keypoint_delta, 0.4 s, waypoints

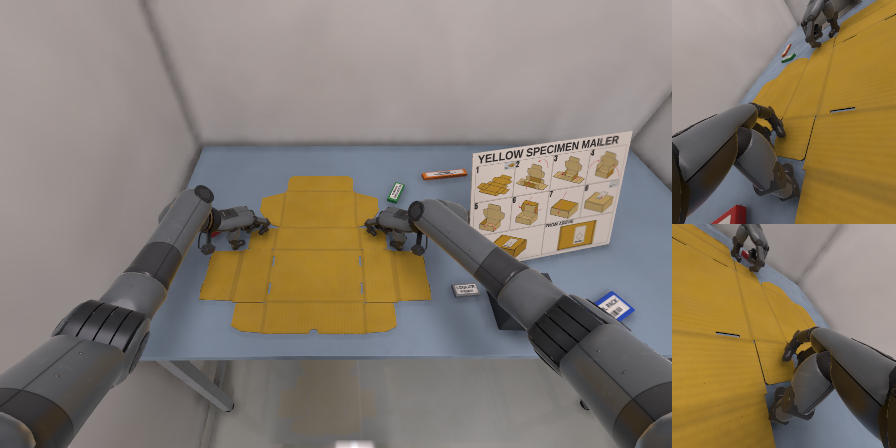R 133 711 544, -12 99 10, -75 -16 64, 25, tips 17 18 107, 27 75 109, 6 44 75, -13 41 67. L -234 710 547, 12 99 11, -75 16 -64, 25, tips 17 -18 107, 26 -74 109, 6 -44 75, -13 -40 67. Base. Head 0 50. Camera 1494, 0 76 64, 100 0 0

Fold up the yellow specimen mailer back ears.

R497503496504501497497500503t500499501i500500500m500500501r500500500 L502502498500501500500501500t500501500i500500500m500500500r500500499 B500500500
